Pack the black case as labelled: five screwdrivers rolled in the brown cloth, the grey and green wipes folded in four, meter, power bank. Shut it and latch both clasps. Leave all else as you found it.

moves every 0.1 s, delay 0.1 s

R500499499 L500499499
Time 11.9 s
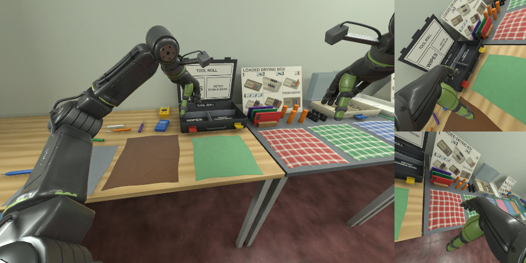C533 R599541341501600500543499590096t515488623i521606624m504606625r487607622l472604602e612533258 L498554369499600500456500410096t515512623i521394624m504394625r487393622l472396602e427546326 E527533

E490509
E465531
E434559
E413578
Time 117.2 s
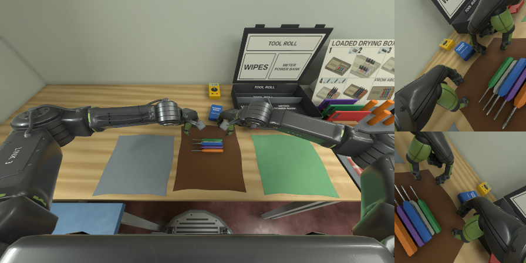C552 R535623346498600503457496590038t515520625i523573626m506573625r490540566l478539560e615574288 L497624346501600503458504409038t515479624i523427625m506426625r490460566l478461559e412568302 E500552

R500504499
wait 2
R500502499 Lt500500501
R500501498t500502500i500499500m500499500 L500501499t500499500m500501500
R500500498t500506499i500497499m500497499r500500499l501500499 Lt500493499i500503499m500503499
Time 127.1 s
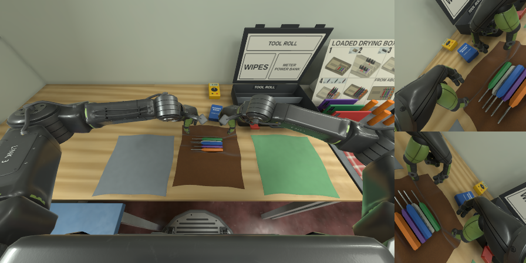C552 R535616345500600501461499592038t515520625i523573625m507573625r490540566l479539559e615571289 L497618345501600501462501407038t515480625i524427625m506427625r490460566l479461559e413565302 E500552

R499496499500501500500
hold
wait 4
R500500498
hold
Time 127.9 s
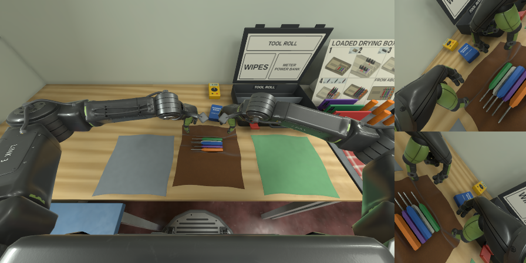C552 R535615344500600501462499593038t515520625i523573625m507573625r490540566l479539559e615570289 L497617345500600501463501407038t515480625i524427625m506427625r490460566l479461559e413564303 E500552

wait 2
Lt500501500i500498501
Lt500508501i499490502m500495501r500501505l500500501
Lt500519502i498481502m499484502r499499525l501502514
Lt500527500i498473499m498474501r496472551l499490538
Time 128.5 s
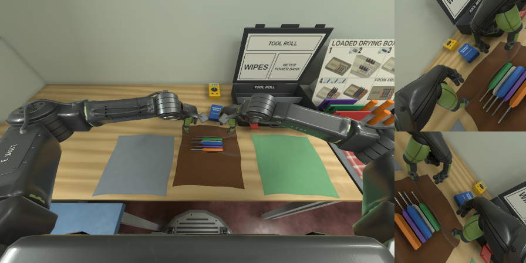C552 R535615344500600501462499593038t515520625i523573625m507573625r490540566l479539559e615570289 L497617345500600501463501407042t515482625i524424626m506426626r490460567l479461560e413564303 E500552

Lt500524497i498480498m498473499r496443550l495458547
Li499487497r498440530l492435528
Lt500507498m499491498r500457506l493449507
Lr501483498l498474494
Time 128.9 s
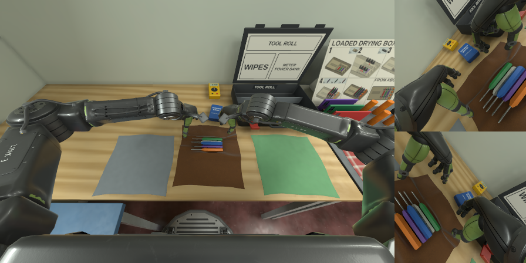C552 R535615344500600501462499593038t515520625i523573625m507573625r490540566l479539559e615570289 L497617345500600501463501407096t515509624i522397625m504397626r486413624l474425610e413564303 E500552

Lr501492498l500492497
hold
Rt500496500i500506501m500502500r500500501
Rt500486501i499517502m499511501r499499515l501498506 Lr500499500l500498499
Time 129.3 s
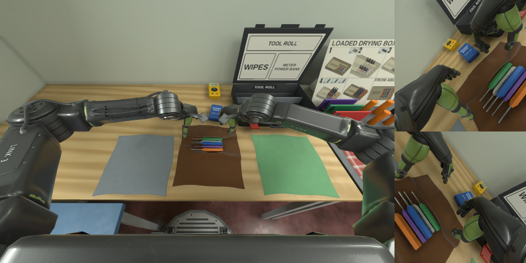C552 R535615344500600501462499593038t515520625i523573625m507573625r490540566l479539559e615570289 L497617345500600501463501407096t515512623i521395625m504394625r488394622l472398604e413564303 E500552

Rt500475500i498523501m498523501r498514542l500502529
Rt500472498i498522499m498525501r494547553l496527547
Ri498517497m498522499r498560539l492561537
Rr499553514l492561515
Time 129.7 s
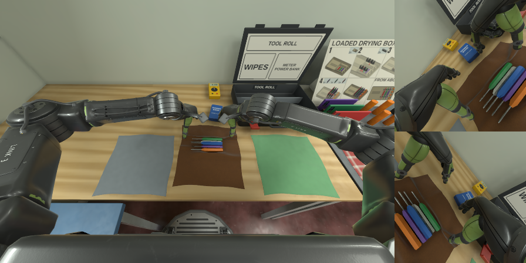C552 R535615344500600501462499593082t515498625i522596627m505594627r488552608l479540589e615570289 L497617345500600501463501407096t515512623i521395625m504394625r488393622l472396603e413564303 E500552

Rr502524501l497536498
Rr501512499l500513495
Rr500505499l500506497
Rt500502501i500499501m500497500r500500499l500503499 Lt500497501i500502500m500503500r500504500l500502501
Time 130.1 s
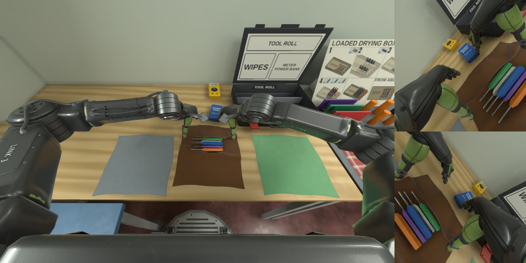C552 R535615344500600501462499593096t515488623i521604625m504606626r488603622l472600605e615570289 L497617345500600501463501407096t515512623i521395625m504394625r488393622l472396603e413564303 E500552

hold
Rt500506502i500495501m500496500r500495500l500498501 Lt500494501i500504500m500506500r500504500l500503501
Rt500503501i500498501m500501500l500497501 Lt500497501m500501501r500504500l500502501
R499500500t500511502i500493501m500497500l500498501 L500500500t500488503i500502501m500505501
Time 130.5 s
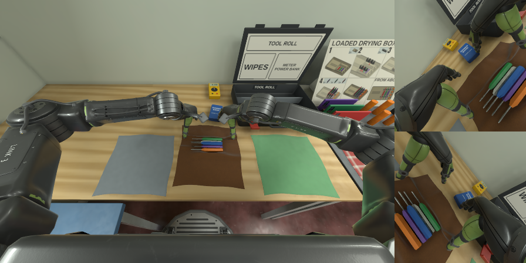C552 R535615344500600501462499593096t515491624i521602625m504603626r488603621l472602603e615570289 L497617345500600501463501407094t515509624i521402626m504397625r488397622l472399604e413564303 E500552

Rt500501500i500499500m500500499 Lt500499500i500497498m500502500
Rt500510502i500495501m500496500 Lt500490502i500498500m500504500
Rt500497499i500502499m500499500 Lt500482501i500504501m500505500
Rt500508501i500496501m500497501r500496500l500497502 Lt500501499i500501499m500503500r500503500l500499500
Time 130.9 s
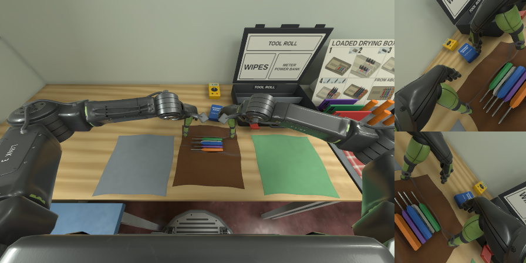C552 R535616344500600501462499593087t515497625i521598626m504601625r488601622l472600604e615571289 L497617346500600501463501407085t515502626i521402626m504401625r488400622l472400604e413564303 E500552

Rt500498499i500501499m500499500l500500501 L499499499t500500499i500503500l500503502
R500499499t500512501i500494501m500495500l500498501 Lt500514498i500494498r500501500l501500500
Rt500496499i500503499m500500499 Lt500501500i500498500m500501500r500501500l501503501
Rt500511500i500495501m500496500 Lt501487500i500506501m500505500
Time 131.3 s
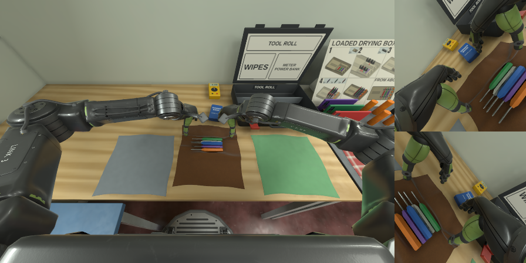C552 R535616344500600501462499593080t515502626i521595626m504598625r488597622l472598606e615571289 L497617346500600501463501407079t515498626i521404626m504404626r488402622l472401605e413564303 E500552

Rt500494499i500503499m500499500 Lt500502500i500499500m500500499
Rt500507500i500496500m500495500 Lt500495500i500503500m500501500
Rt500491499i500503499m500501500 Lt500510498i500497498m500497500
Rt500495499i500501499m500499500r500497500l500499500 Lt500503498i500501499m500501500r500503500l500503502
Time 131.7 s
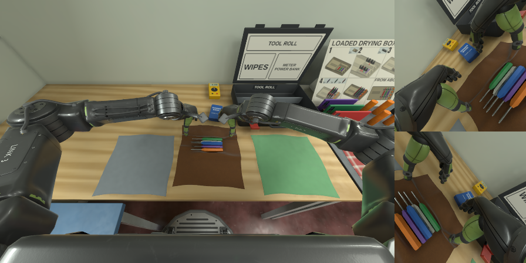C552 R535616344500600501462499593076t515504626i521594626m504595625r488597622l473596607e615571289 L497617346500600501463501407078t515497626i521404626m504406625r488403622l473403606e413565303 E500552

Rt500502500i500498500m500498500 L500500499t500504499i500501499
Rt500498500i500501500m500499500 Lt500497500i500502500m500503500l500502501
R500500499t500511501i500494501m500496500 Lt500499500m500501500
Rt500500499i500497500r500496500l499501500 Li500501500r499504500l500503501
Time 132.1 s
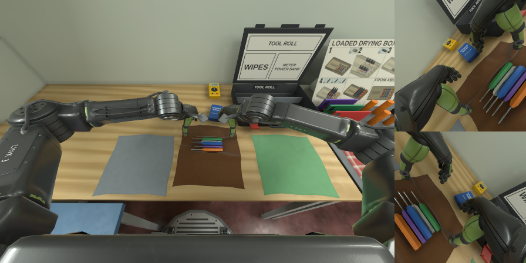C552 R535616344500600501462499593075t515503625i521593626m504593625r488594622l473592608e615571289 L497617346500600501463501407078t515500625i521406625m504407625r488406622l473405607e413565303 E500552

Rt500499499i500497500m500497500l499501500 Lt500490500i500507500m500503500
Rt500497499i500499499 L499499500t500498500i500501500m500501500
Rt500505500i500498500m500497500 Lt500486500i500507501m500505500r500501500
Rt500499500i500501500m500499500 Lt500503500i500499500m500501500
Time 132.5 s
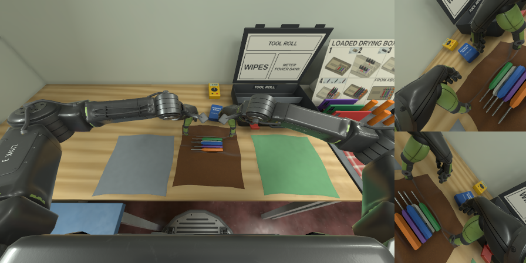C552 R535616344500600501462499593072t515503625i521590626m504590625r488591622l472592608e615571289 L497617346500600501463501407068t515493625i521411625m504409625r487409622l473411609e413565303 E500552

R499499499t500499500i501500500 L500499499
Rt500498500i500501500m500499500r500497500l500497501 Lt500503499m500501500r500504500l499500500
R499500499t501511500i500495500m500497500 L500500499t500493499i500502500m500502500
Rt500503500i500496500m500495500r500495500l500496501 Lt500497500i500504500m500505500r500505500l499503500
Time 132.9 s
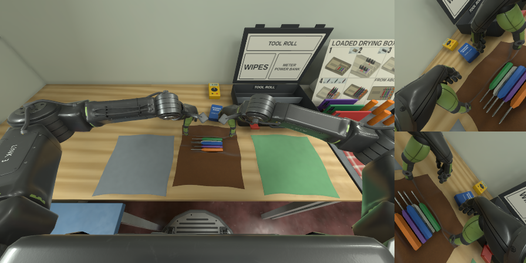C552 R535616344500600501462499593070t515504625i521590626m504589625r488590622l472592608e615571289 L497617346500600501463501407069t515494625i521410626m504410625r487410622l473411609e413565303 E500552

R500500500m500495500r500495500l500496500 L499501499t500498500i500505500m500505500r500504500l500501499
R500501500t499501499i500496500m500495500r500495500l500496500 L499501500t500497500i500504500m500505500r500505500l500500499
R500502499m500495500r500495500l500496500 L500502500i500504500m500505500r500505500l499498498
R499502499t500508500i500495500m500495500r500495500l500495500 L500502500t500496500i500505500m500505500r500505500l499504498
